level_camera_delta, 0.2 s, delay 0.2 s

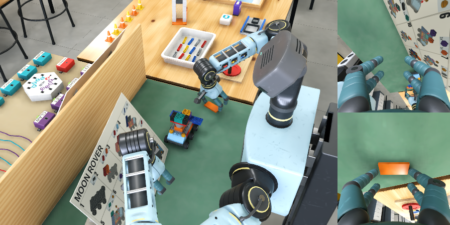R 162 1045 1109, 24 94 24, -72 1 69, 62, tips 18 -40 131, 19 38 131, -19 39 131, -19 -40 131. L -61 879 607, 17 97 20, -75 -1 67, 43, tips 19 30 131, 19 -29 131, -19 -30 131, -19 30 131. Base. Camera 1973, -2 71 71, 100 3 0

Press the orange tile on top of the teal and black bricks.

R500500500500500500499t500503500i500497500m500498500r500503500 L500500500500500500501t500500500i500500500m500501500r500500500 B500500500
